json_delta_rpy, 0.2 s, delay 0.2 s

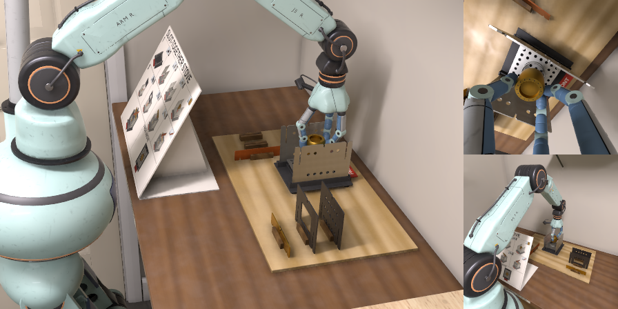R 583 -69 931, -1 2 -100, 100 -8 -2, 33, tips 0 -51 149, 9 7 147, -9 7 146. Base. Camera -74 -1288 1697, 28 81 -51, 95 -32 1

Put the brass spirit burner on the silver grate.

{"arm": {"position": {"x": 0.1, "y": 0.0, "z": -7.8}, "grip": 0.13}}
